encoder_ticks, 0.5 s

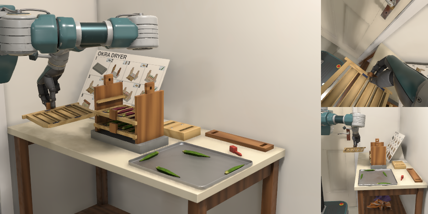R joints 89 29 -101 130 74 -57 16, 312 65 935, 1 -20 -98, 3 98 -20, 7, tips 15 36 126, 21 59 125, 2 57 123, -10 40 66, -21 39 59. Torso joints 707. Base. Camera -656 -1294 1342, 72 64 -25, 66 -75 0
3060,2374,893,3529,2885,1400,2233,7,15,36,126,21,59,125,2,57,123,-10,40,66,-21,39,59,707,0,0,2048

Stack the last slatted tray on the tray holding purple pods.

3096,2446,898,3566,3104,1390,1807,0,16,56,119,21,51,122,4,48,119,-10,41,65,-22,39,59,708,0,0,2048
